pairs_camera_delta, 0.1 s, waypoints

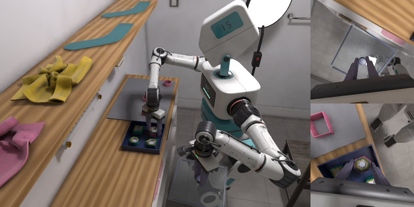R -6 159 1385, 3 80 60, 76 37 -53, 66. L 177 302 949, 4 80 60, -41 -54 74, 29. Base. Camera 985, -3 -80 -60

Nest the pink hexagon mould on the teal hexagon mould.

R: position x=+0 y=-1 z=+0 rotation rx=+0.0 ry=-0.5 rz=-0.3 grip=+4 | L: position x=+0 y=+0 z=+0 grip=-10
